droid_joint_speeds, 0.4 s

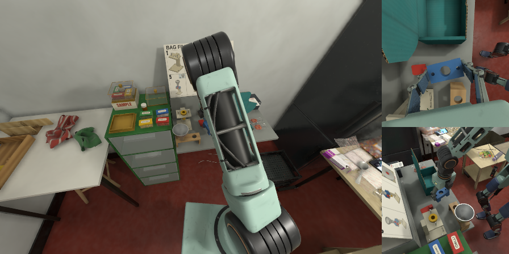R joints -30 45 -23 98 7 36 70, 559 64 87, 9 -19 -98, -88 -48 1, 87. Torso joints 379. Camera -3 141 731, 65 5 -76, 7 -100 0

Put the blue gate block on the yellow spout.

[0.11, -0.37, 0.33, 0.03, -0.24, 0.10, -0.87, 0.42, 0.000]
